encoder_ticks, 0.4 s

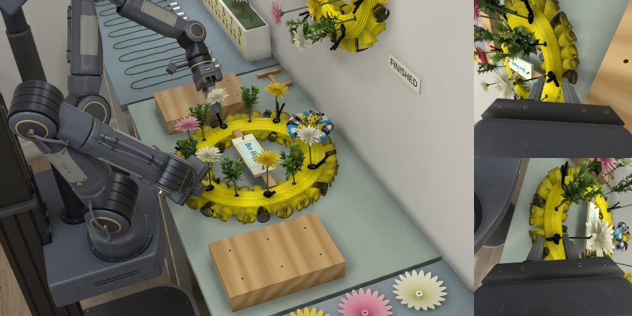R joints 26 -17 7 147 40 43 12, 271 -152 83, 34 60 -73, 78 26 57, 37. L joints 20 18 14 111 22 54 -16, 408 144 82, 3 -67 -75, -6 74 -67, 37. Torso joints 454. Base. Camera 59 -1426 1136, 19 77 -61, 94 -31 -10
2346,1857,2123,3719,2498,2540,2183,37,2277,2248,2208,3316,2297,2663,1863,37,454,0,0,2048

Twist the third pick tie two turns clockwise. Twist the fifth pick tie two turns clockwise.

2275,1872,2073,3723,2492,2509,1860,19,2231,2249,2155,3323,2321,2658,2164,17,454,0,0,2048
